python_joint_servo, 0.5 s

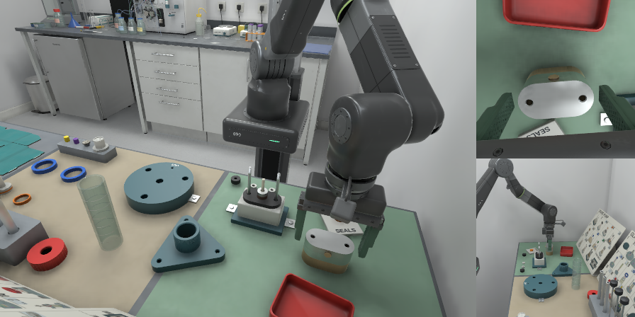R joints -32 52 74 0 54 32, 580 249 906, 0 0 -100, 0 -100 0, 97. Torso joints 500. Base. Camera 940 200 1279, -80 -27 -54, -34 94 2
arm.servo_j([-0.559, 0.912, 1.288, -0.001, 0.940, 0.556])
arm.gripper.move(0.097)
torso.move(0.500)
base.move(0.000, 0.000, 0.000)

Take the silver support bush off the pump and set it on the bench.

arm.servo_j([-0.525, 0.759, 1.340, -0.001, 1.043, 0.846])
arm.gripper.move(0.034)
